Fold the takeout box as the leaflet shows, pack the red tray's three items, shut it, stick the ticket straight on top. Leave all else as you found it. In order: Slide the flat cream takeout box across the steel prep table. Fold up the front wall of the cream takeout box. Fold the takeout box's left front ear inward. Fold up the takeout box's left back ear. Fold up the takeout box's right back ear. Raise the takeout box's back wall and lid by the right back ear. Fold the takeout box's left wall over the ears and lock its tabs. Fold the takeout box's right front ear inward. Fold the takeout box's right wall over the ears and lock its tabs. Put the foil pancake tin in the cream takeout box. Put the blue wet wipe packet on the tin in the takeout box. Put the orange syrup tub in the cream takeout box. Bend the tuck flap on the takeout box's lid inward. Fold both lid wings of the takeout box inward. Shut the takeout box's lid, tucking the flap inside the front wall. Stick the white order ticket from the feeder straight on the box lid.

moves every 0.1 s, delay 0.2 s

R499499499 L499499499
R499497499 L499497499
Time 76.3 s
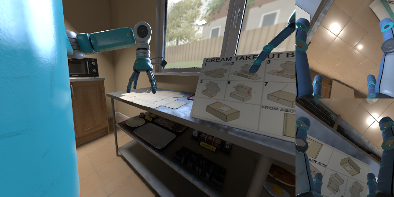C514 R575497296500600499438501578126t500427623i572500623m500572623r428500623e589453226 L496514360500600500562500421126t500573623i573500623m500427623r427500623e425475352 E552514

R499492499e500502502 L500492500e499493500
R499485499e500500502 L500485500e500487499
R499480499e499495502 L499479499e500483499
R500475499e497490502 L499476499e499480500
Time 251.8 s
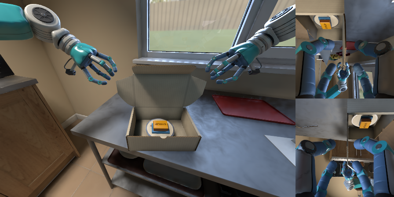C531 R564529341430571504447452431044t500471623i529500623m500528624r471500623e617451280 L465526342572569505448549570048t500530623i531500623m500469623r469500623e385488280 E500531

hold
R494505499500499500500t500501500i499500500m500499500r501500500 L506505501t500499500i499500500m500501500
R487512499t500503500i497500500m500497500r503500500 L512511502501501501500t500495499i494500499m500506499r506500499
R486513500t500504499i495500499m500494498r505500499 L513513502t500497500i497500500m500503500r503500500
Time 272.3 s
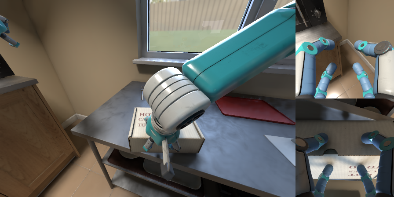C531 R511566304501590543429470564070t500457623i543500623m500541623r462500622e573485297 L376497350441538572537434565046t500530623i530500624m500470623r471500623e371441260 E500531

R504471500499499500500t500503499i495500500m500495499r506500499
R509467498497499500500t500506499i490500499m500491498r510500498
R520468500494498500500t500508499i489500498m500490498r511500497e525472499
R530472501492496499500i492500499m500492499r508500499e533471496
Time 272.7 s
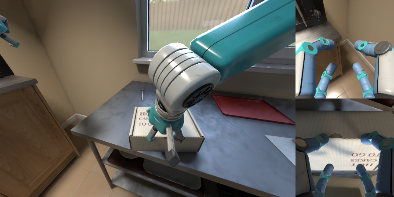C531 R513558305501591541429471564065t500459623i540500623m500538623r464500623e576480297 L376497350441538571537434565046t500530623i530500624m500470623r471500623e371441260 E500531

R535474501491495498500t500499501i501500501m500502501r496500501e539471493
R536473501490495498500t500500501i501500502m500503502r496500502
R536472501490495499500t500501501i499500501m500499501r500500501
R536474501490495499500t500501501i499500501m500500501r500500501
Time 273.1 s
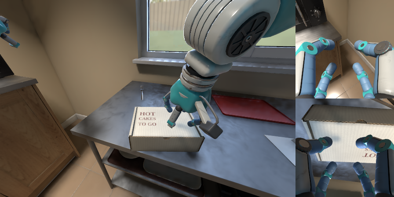C531 R527546305500596530425481563054t500464623i533500622m500531622r469500622e590468296 L376497350441538571537434565046t500530623i530500624m500470623r471500623e371441260 E500531

R531478501491496499500t500501500i497500500m500498500r502500500
R523482501493497499500t500506499i492500498m500493498r507500498
R513489500496498499500t500502500i498500500m500499500r501500500
Rt500502500i502500500m500502500r498500500
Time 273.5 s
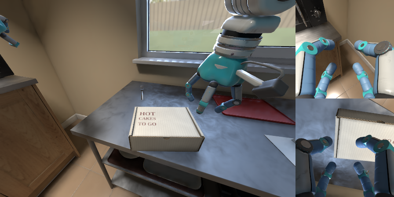C531 R541536306500599516421490560052t500466623i532500623m500531623r469500623e607458288 L376496350441538572537434565046t500530623i530500624m500470623r471500623e371441260 E500531

Ri504500501m500504501r496500501
hold
hold
B500499498
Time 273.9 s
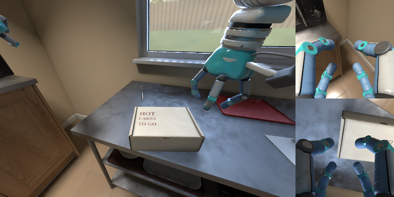C531 R543534306500599513420492559050t500468623i531500623m500531623r469500623e610456286 L376496350441538571537434565046t500530623i530500624m500470623r471500623e371441260 E500531

B500499494
L499499499 B499499488
B499499482
B499499476
L502498500 B499498472
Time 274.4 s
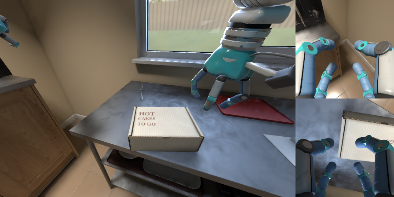C531 R543534306500599513420492559050t500469623i532500623m500532623r469500623e610456286 L375497350441538571537434565046t500530623i530500624m500470623r471500623e371441259 E500531

B498497468
B498496464
B497495459
B497493455
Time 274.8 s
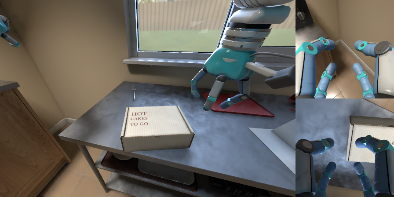C531 R543534306500599514420492559050t500469623i532500623m500532623r469500623e609456286 L376496350441538572537434565046t500530623i530500624m500470623r471500623e371441260 E500531

B497492450
R501499500 B497490446
B496489442
L501499500 B496487438
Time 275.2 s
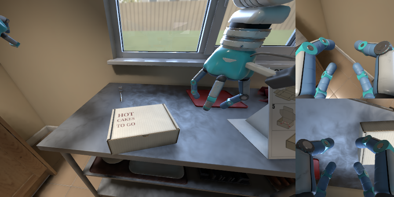C531 R543534306500599514420492559050t500469623i532500623m500532623r469500623e610456287 L376496350441538572537434565046t500530623i530500624m500470623r471500623e371441260 E500531

B496485434
R501499500 B496483430
B496481426
B496479423
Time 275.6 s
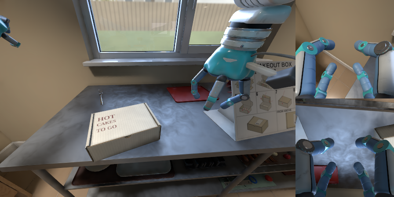C531 R543534306500599514420492559050t500469623i532500623m500532623r469500623e610456287 L376496350441538572537434565046t500530623i530500624m500470623r471500623e371441260 E500531

L501499500 B497476420
B498474415
R501499500 B499472413
R501499500 B500469411
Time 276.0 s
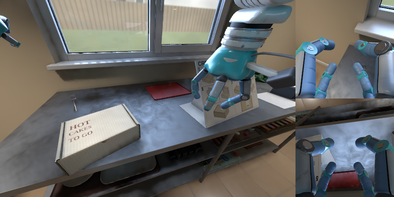C531 R543534306500599514420492559050t500469623i532500623m500532623r469500623e610456287 L376497350441538571537434565046t500529623i530500624m500470623r471500623e371441261 E500531

B501467411
B502464417
B502462422
B502459428
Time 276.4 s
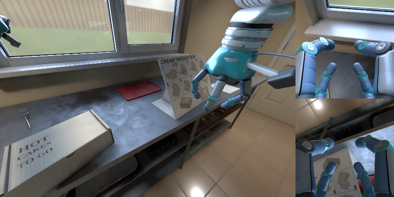C531 R543534306500599514420492559050t500469623i532500623m500532623r469500623e610456286 L376496350441538572537434565046t500530623i530500624m500470623r471500623e371441261 E500531

B501456430
B500454429
B500451430
B499449426
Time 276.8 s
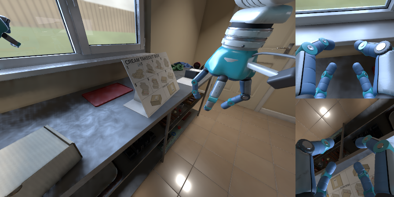C531 R543534306500599514420492559050t500469623i532500623m500532623r469500623e610456286 L376497350441538572537434565046t500530623i530500624m500470623r471500623e371441261 E500531

B500446431
B500443436
L500499500 B499441439
R500499500 B498438444
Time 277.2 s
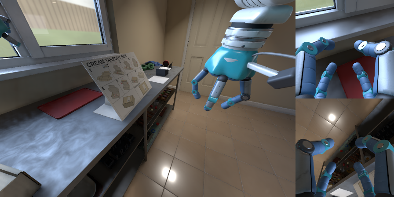C531 R543534306500599514420492559050t500469623i532500623m500532623r469500623e610456286 L376496350441538571537434565046t500529623i530500624m500470623r471500623e371441261 E500531

B498435448
B498432451
B498430452
L500499499 B498428455
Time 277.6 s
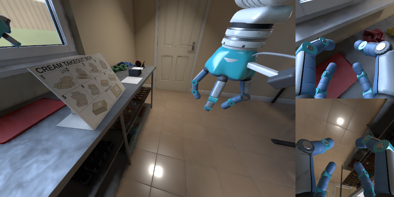C531 R544534306500599514420492559050t500469623i532500623m500532623r469500623e610456286 L376496350441538571537434565046t500529623i530500624m500470623r471500623e371441261 E500531

B497425458
B496423462
B496421466
R500499500 B497418471
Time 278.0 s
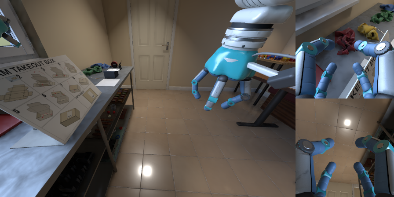C531 R544534306500599514420492559050t500469623i532500623m500532623r469500623e610456286 L376496350441538571537434565046t500529623i530500624m500470623r471500623e371441260 E500531

B497416475
B497415478
B496415460
B498416440
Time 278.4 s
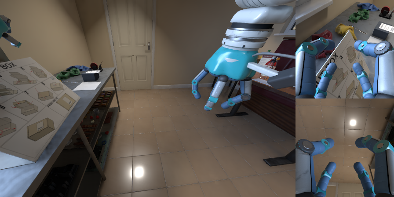C531 R544534306500599513420492559050t500469623i532500623m500532623r469500623e610456286 L377496350441538572537434565046t500530623i530500624m500470623r471500623e371441260 E500531

B502415441
B505415453
B509416487
L494499496 B509414510
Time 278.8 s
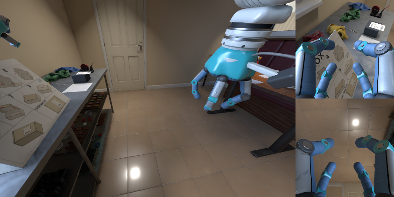C531 R544534306501599514420492559050t500469623i532500623m500532623r469500623e610456287 L376496350441538572537433565046t500529623i530500624m500470623r471500623e371441261 E500531

R497497497 L496498495 B507413515
L500497496 B505413515
hold
hold
